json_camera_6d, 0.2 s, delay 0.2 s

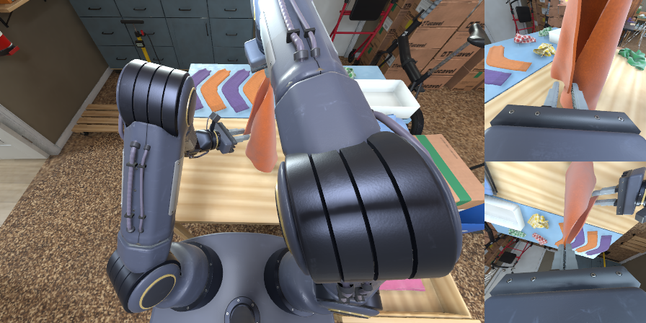R 73 -239 508, 9 2 100, -94 34 8, 2. L 6 -102 722, 78 -21 59, 53 71 -46, 24. Base. Camera 1528, 0 -54 -84
{"right": {"position": [0.073, -0.239, 0.508], "rotation": [0.333, 0.941, -0.051, -0.939, 0.336, 0.077], "gripper": 0.002}, "left": {"position": [0.006, -0.102, 0.722], "rotation": [0.325, -0.668, -0.669, 0.530, 0.715, -0.456], "gripper": 0.024}, "base": [0.000, 0.000, 0.000]}

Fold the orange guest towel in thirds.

{"right": {"position": [0.073, -0.238, 0.507], "rotation": [0.332, 0.942, -0.051, -0.939, 0.336, 0.078], "gripper": 0.000}, "left": {"position": [0.006, -0.102, 0.722], "rotation": [0.325, -0.668, -0.669, 0.530, 0.715, -0.456], "gripper": 0.024}, "base": [0.000, 0.000, 0.000]}
